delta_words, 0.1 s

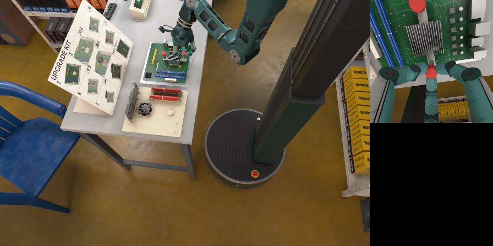R -81 895 758, -3 100 1, 75 2 66, 14, tips 0 -16 152, 14 8 152, -12 7 152. Base. Camera 968, -8 91 41, 100 9 0

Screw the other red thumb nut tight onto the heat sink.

R down 4 tipaway 0 close 14t500513494i485489491m514490492 B500500500
